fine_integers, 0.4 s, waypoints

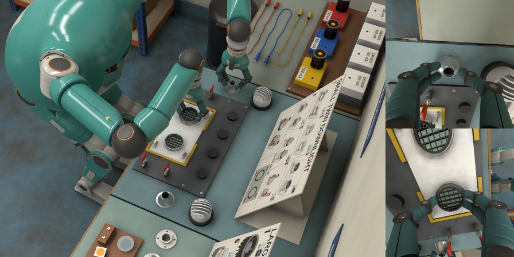R 448 -61 30, -1 -1 -100, -98 18 1, 47, tips 0 -32 146, 12 32 146, -12 32 147. L 521 125 23, 0 0 -100, 100 1 0, 33, tips 0 25 145, 12 -25 147, -12 -24 147. Base. Camera 878 -997 1347, -24 54 -81, 90 43 2
44840,-6098,3013,19975,-24082,55,4717,0,-3233,14564,1151,3211,14647,-1152,3178,14658,52069,12457,2297,-22099,-22314,-2,3262,0,2528,14524,1152,-2458,14700,-1152,-2429,14694,0,0,0

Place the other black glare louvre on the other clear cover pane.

44841,-6093,2782,19973,-24084,58,4978,0,-3411,14589,1152,3390,14661,-1152,3354,14673,52066,12463,2320,-22100,-22316,5,1878,0,1809,14572,1152,-1642,14704,-1151,-1613,14698,-15,11,1
